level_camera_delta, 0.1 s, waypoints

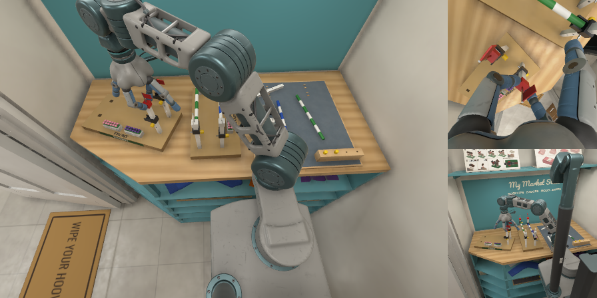R -251 475 453, 0 100 0, -28 0 -96, 17, tips 0 -18 158, 107 0 151, 0 18 158, -107 0 150. Base. Camera 673, 0 87 50, 100 0 0

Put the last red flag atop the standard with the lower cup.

R500502500500500500485t500505498i501500499m500492497r499500500 B501500500
